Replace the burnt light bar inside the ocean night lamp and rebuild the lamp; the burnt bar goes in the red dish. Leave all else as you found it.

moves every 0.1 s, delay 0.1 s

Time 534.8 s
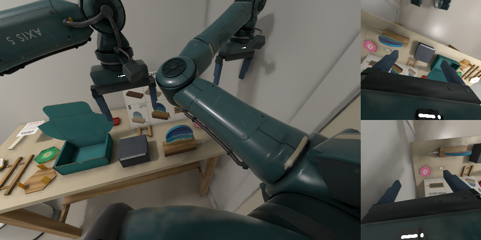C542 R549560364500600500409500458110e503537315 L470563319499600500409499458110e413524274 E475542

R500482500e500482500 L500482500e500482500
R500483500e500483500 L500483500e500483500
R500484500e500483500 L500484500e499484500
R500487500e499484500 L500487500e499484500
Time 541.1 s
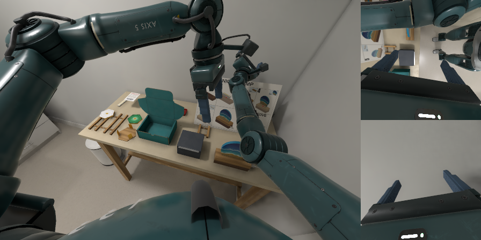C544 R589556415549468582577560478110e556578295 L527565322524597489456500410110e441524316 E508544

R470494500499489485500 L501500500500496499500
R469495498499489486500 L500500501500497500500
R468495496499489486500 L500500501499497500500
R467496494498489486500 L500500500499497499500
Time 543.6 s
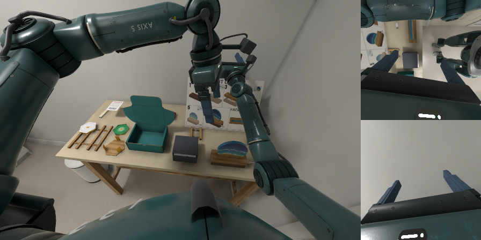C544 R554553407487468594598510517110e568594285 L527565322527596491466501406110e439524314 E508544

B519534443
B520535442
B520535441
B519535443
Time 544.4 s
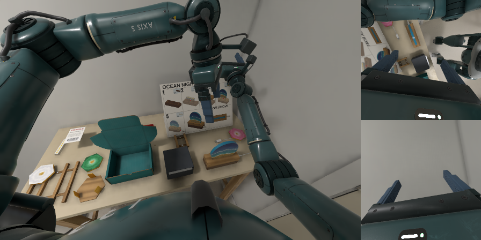C544 R554553407487468594598510517110e568594285 L527565322527596491466501406110e439524314 E508544

B513523462
B510519469
B508515476
B505511483
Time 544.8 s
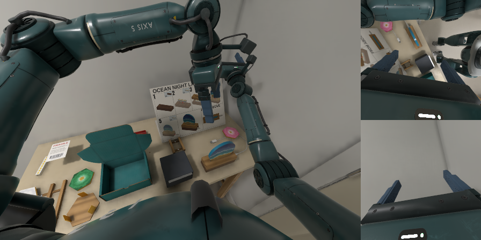C545 R554553407487468594598510517110e568594284 L527566322527596491466501406110e440524316 E508544

B503506490
hold
hold
hold
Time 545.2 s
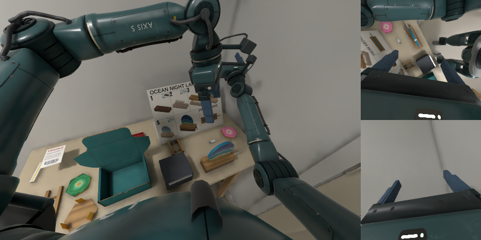C544 R554553407487468594598510517110e567594285 L527565322527596491466501406110e439524316 E508544

hold
hold
hold
R500504499497498498500 L500500500500500500460
R499507499493497496500e497502498 L500500500500500500460
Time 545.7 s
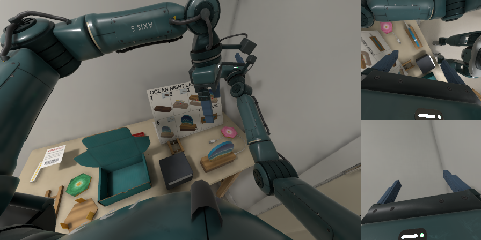C544 R554553407486469594598510518110e567594285 L527565322527596491466501406110e439524316 E508544

R497507499490495493500e496500500 L500500500500500500460
R494506499488493490500e503497503 L500500500500500500460
R498505498488491490500e514493504 L501501500500498500460
R500506496488490491500e521490504 L503503501500495500460
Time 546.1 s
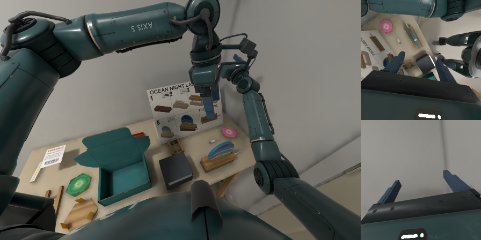C544 R552556406477483596597503524110e568594285 L527566322527596491466501406080e440524316 E508544

R500506493489489491500e524490503 L506508501500492499460
R499508491490488491500 L510513502499489498460
R498511490491487491500 L514517504499485498460
R498512488492487491500 L516521504499483498460
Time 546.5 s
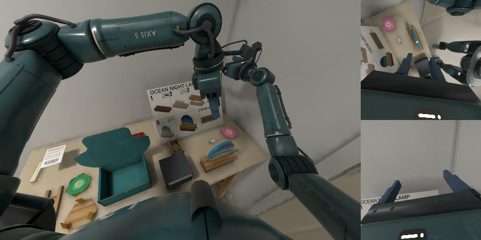C544 R552559403458506590590494543110e577590286 L531570323529595495481500402039e440525316 E508544

R498513485493487490500 L517523503500483498465
R497513484494486490500 L517523503500483498500
R498514483494486490500 L515523502500484498500
R498516482495487489500 L513522502500485498500
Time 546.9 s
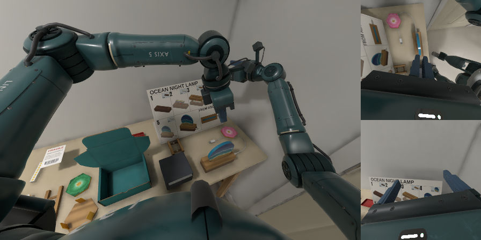C544 R550565396442522578578486561110e585586286 L538580325533595502507500400003e445527317 E508544

R498517481496487488500 L511520501500488498500
R499519480496486488500 L509518501500490499500
R501520480496487489500 L507517501500491499500
R501522480497487489500 L506516501500492499500
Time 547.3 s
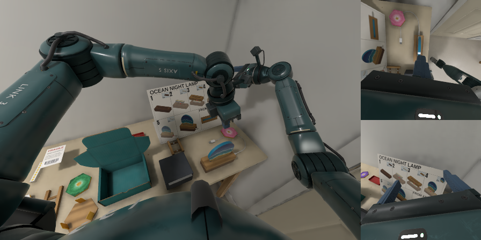C544 R550573387433538563560478577110e590584285 L543589325533594509525500403000e449530318 E508544

R501523479497487488500 L505515500500494499500
R502524478496486488500 L504513500501495499500
R504526478496486489500 L502512499501496500500
R505528478496487489500 L502512499500497500500
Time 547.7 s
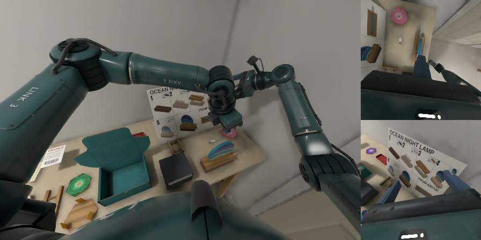C544 R551584378429553547538473588110e594584283 L545595325534593512534500406000e452532318 E508544

R505529477496487489500 L502511500
R506530475496486489500 L501509500500499500500
R508531474495486489500 L501508500500498500500
R509532473495486490500 L501508500
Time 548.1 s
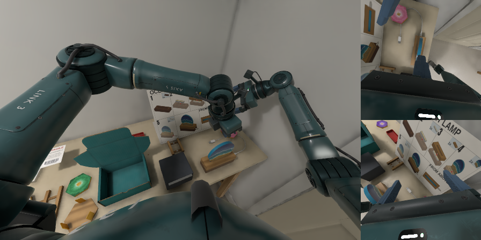C544 R553597367432567529514473595110e597585281 L545600325533593513537500407000e453535318 E508544

R510534472494486490500e512499492 L500507500
R511535470493486490500e513498492 L500505500
R513535468493486491500 L500504500
R513536466493485493500 L500504500
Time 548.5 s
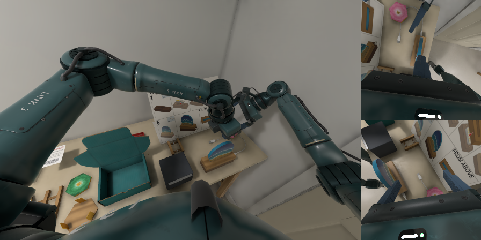C544 R558612354439579508489482598110e602585278 L545603325533593513537500407000e454536318 E508544

R515536464492485493500 L500503500500499499500
R515534464491487493500 L501502500
R513529469493489495500 L500501500500500500500
R510520478495492497500
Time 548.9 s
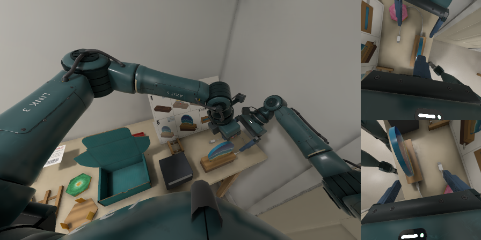C544 R564628338448584486468496594110e605588273 L546604325534593514538500408000e454537318 E508544

R505511487496496498500
R502503496
R500500500500500500500
hold
R499501500500500500462 L501500500
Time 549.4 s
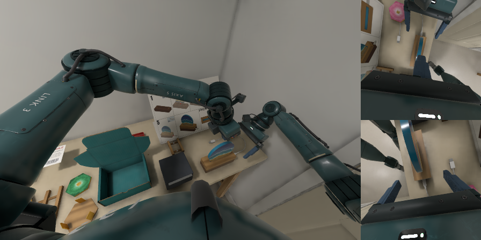C544 R566632334451585480462500593110e605589271 L545604325534593514538500407000e454537318 E508544

R494509498 L506502504
R488518496500499500500 L511505507
R485524494 L510513506
R484525494 L506520504
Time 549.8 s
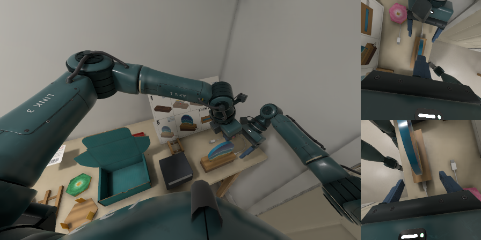C544 R565634333451585480462500593091e604591270 L547604326534593514538500407000e456538318 E508544

R486522495 L502520502
R490516496 L500516500
R495509498 L500508500
hold
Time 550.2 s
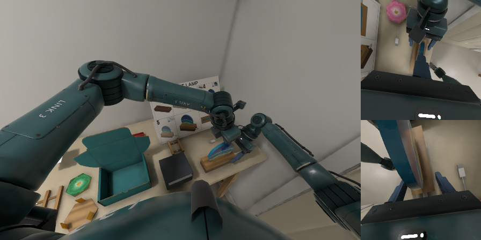C544 R558645330451584479461500592072e601595268 L549613328534593513538500407000e459543318 E508544

R500500500
R500499500500500500468
hold
hold
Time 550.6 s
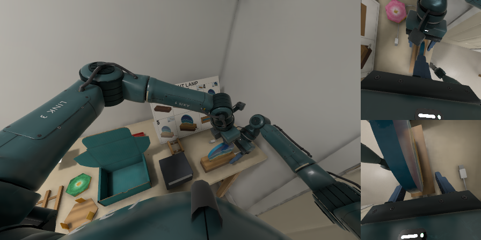C544 R557646330451585479461500592067e601595268 L549614328534593513538500407000e459543318 E508544

hold
hold
hold
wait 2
L500504500e501499500
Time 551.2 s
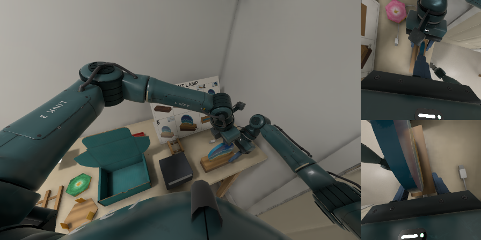C544 R557646330451585479461500592056e601595268 L549614328534593514538500407000e459543318 E508544

L501508500e502501500
L501510500
L501511500
R500498500
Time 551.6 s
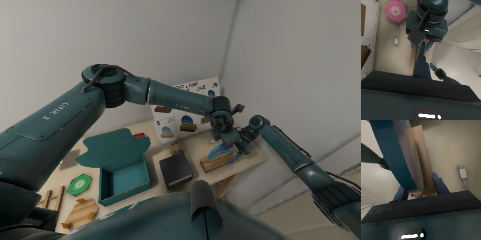C544 R558647331451585479462500592056e601595269 L550616328534593514538500407000e459544318 E508544

R500496500
R500494500
R500494500
R499496500
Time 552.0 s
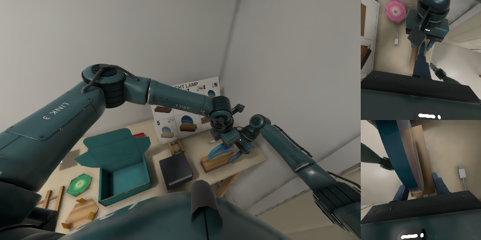C544 R558646330451585480462500592056e601595269 L550616328534593514538500407000e459544318 E508544

hold
hold
L501502500
R499494501 L500491500
R499489501 L498480499
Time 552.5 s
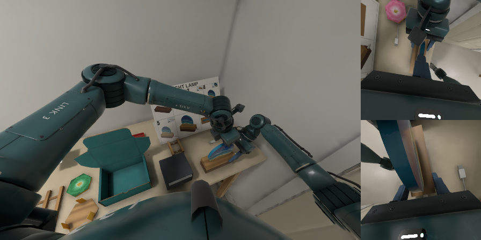C544 R558645330451585480462500592056e601595268 L550616328533593514538500407000e459544318 E508544

R500485500 L493474497
R500485499 L491478495
R500488500 L492485497
R500493500 L495493499
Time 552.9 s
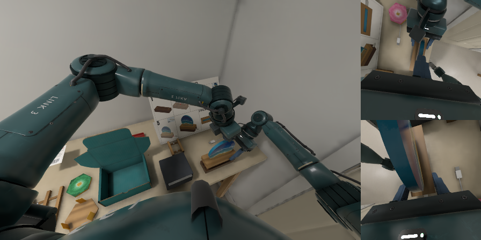C544 R557640330451585480461500592056e602594268 L547606327534593514538500407000e456539318 E508544

R500497500 L498498499
hold
hold
R499499509500502501500 L498502499499500502536
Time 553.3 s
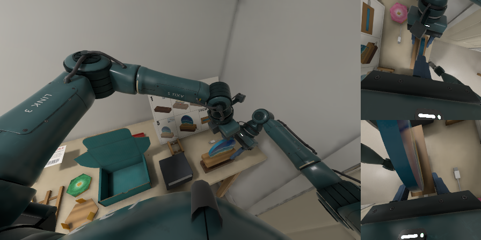C544 R557639330451585480462500592056e602594269 L546605326534593514538500407000e454538318 E508544

R499498521500506501500 L496506497498500505500
R497498536500510501500 L494521496497500509500
R496499547500513500500 L494536495496500511500
R495499551500514500500 L496547497495500513500
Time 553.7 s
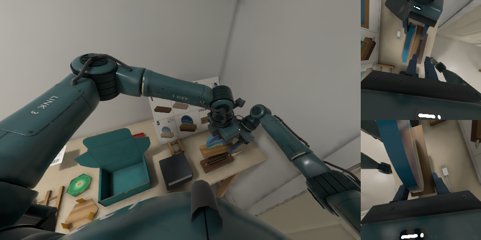C544 R557638339449584484470500595056e598592274 L544609325527596511538500407020e457539318 E508544

R494500550501514500500 L499551499494500513500
R495500543501512500500 L503551501495500512500
R498500534501510500500e474475526 L505548503496500510500
R503500519501507500500 L506537503497500507500
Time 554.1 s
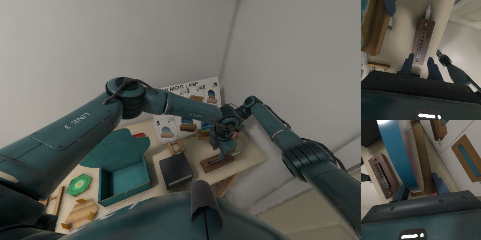C544 R554639360447584494489501599056e584582289 L544631325507600503538500407036e469551315 E508544

R506500507 L506525503499500504500
R504499502 L503512502
hold
R500499500
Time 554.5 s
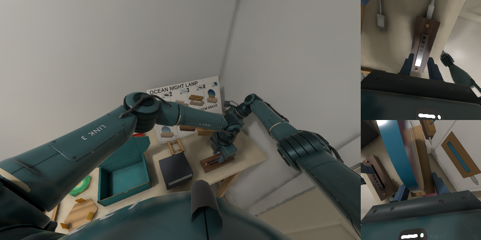C544 R555638366447585498496500600056e580576294 L546642326500600500538500407036e478559311 E508544

L500500500500500500500
R500499499500501501500
hold
hold
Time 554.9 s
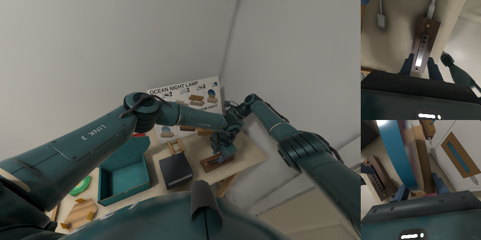C544 R555638366447585498496500600056e581576293 L546642326500600500538500407036e478559311 E508544

L500507501
L500514501
L500516500
L500513500
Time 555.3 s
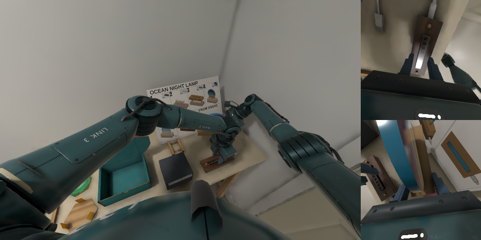C544 R555638366446584498496500600056e581577293 L546646326500600500538500407036e479561310 E508544

R500499500 L500507500
L500502500
hold
L500500499500501500464
hold
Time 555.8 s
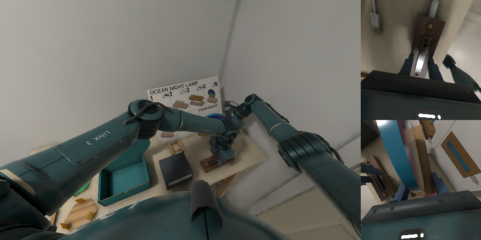C544 R555638366446584498496500600056e581577293 L546649326500600500538500407036e479563309 E508544

L500499500500500500500
hold
hold
hold
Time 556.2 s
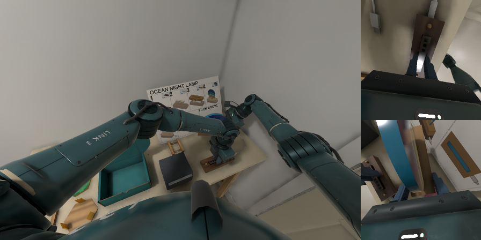C544 R555638366446584498496500600056e581577293 L546648326500600500537500407018e479563309 E508544

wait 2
L499490500
L497480501
L486475507e482479511
L473474512e472476515
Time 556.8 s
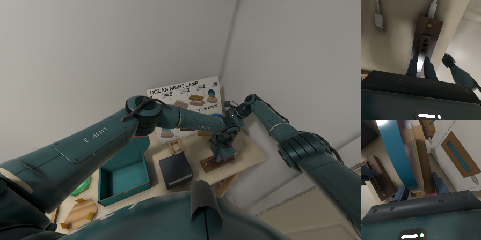C544 R555638366446584498496500600056e581577293 L545644326500600500537500407017e478560311 E508544

L462477516
R500499500 L456480518
L454482519
L454485519
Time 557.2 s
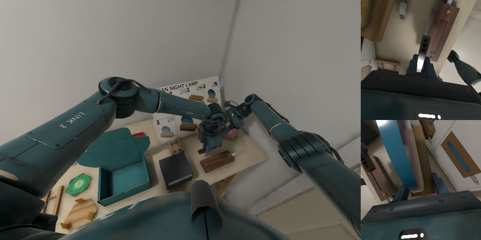C544 R556638366446584498496500600056e581577293 L530634333500600500537500407017e462551317 E508544

L452487518
L451488518
L452489517
L451490517501501500500
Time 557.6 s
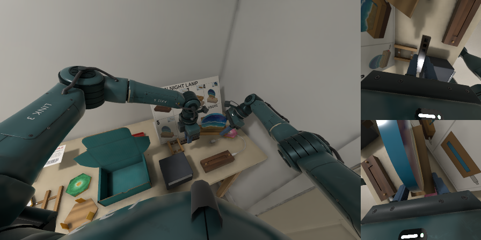C544 R556638366446584498496500600056e581576293 L509627341500600500537499407017e442545319 E508544

L451491516
L450492516500500501500
L450493515e466493489
L449494514e468493488
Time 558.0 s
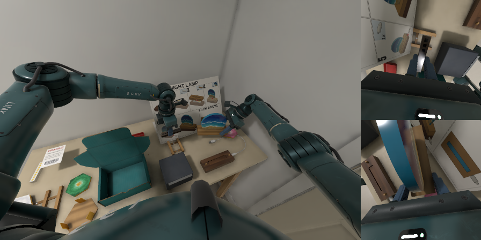C544 R556638366446584498496500600056e581576293 L487623348500600500536500407017e424542315 E508544

L449497511e468496486
L448500510
L449505507
L450512503
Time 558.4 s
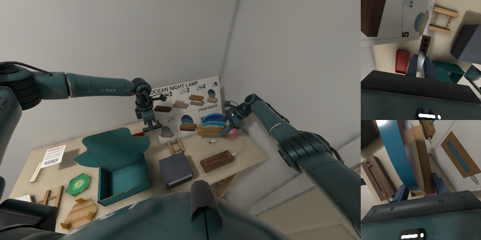C544 R556638366446584498496500600056e581576293 L464622353500600500537500407017e409541309 E508544

L455523499
L462533497
L467538502
L472536509
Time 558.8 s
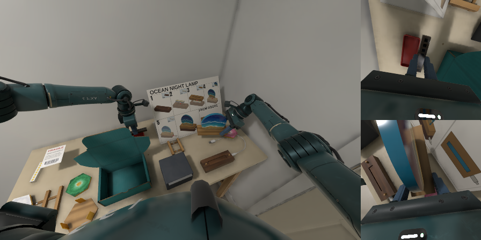C544 R556638366446584498496500600056e581576293 L444632353500600499537499407017e399545302 E508544

L478526512
L484515511
L492506507
L498502502
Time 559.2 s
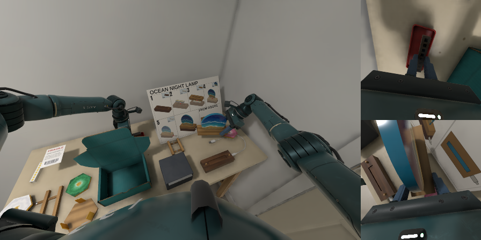C545 R556638366447584498496500600056e581576293 L434644358500600499536499407017e400552302 E508544

L500500500501501500500
hold
L500499500500500500500
L500501500
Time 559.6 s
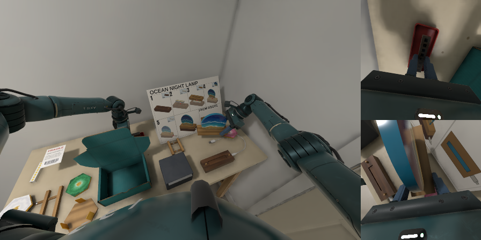C544 R556638366446584498496500600056e581576293 L433644358500600500536500407017e400552302 E508544

L500509501500501500500e506502505
L500518501
L500519501500501500500
L500516500500501500510
